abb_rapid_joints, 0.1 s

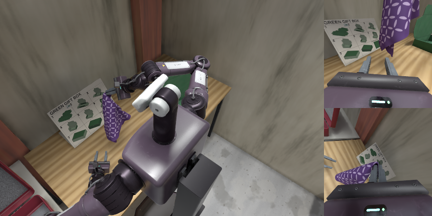R joints 80 65 -63 136 -60 -29 77, 505 -111 1286, 76 37 -53, 65 -44 63, 2. L joints 42 48 -113 94 45 3 48, 456 67 943, 69 -69 -20, -72 -69 -12, 40. Torso joints 887. Base. Camera -177 302 2073, 40 -50 -77, -77 -64 1
T_ROB_R: MoveAbsJ [79.8,65.0,-63.4,136.5,-60.1,-29.2,77.1], vmax, fine, tool0;
T_ROB_R: g_MoveTo 2.4;
T_ROB_L: MoveAbsJ [41.8,48.0,-112.7,93.9,45.2,3.3,48.0], vmax, fine, tool0;
T_ROB_L: g_MoveTo 40.3;
Set_torso [886.8];
Set_base [0.0,0.0,0.0];

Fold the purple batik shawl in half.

T_ROB_R: MoveAbsJ [79.8,65.1,-63.4,136.5,-60.0,-29.2,77.0], vmax, fine, tool0;
T_ROB_R: g_MoveTo 3.6;
T_ROB_L: MoveAbsJ [36.5,40.4,-109.1,87.7,49.8,0.9,49.4], vmax, fine, tool0;
